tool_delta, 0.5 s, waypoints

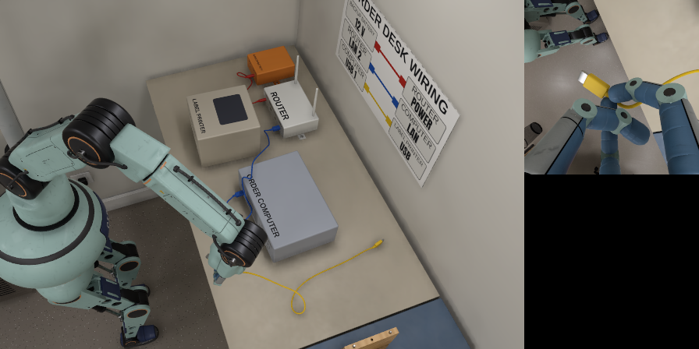R -97 1115 482, -27 94 22, 73 35 -58, 13, tips 0 28 103, 7 1 134, -8 1 134. Base. Camera 1308, 1 83 56, 100 -1 0

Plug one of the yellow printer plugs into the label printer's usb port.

R448482413503471428487t500500500i490499493m511499494 B500500500
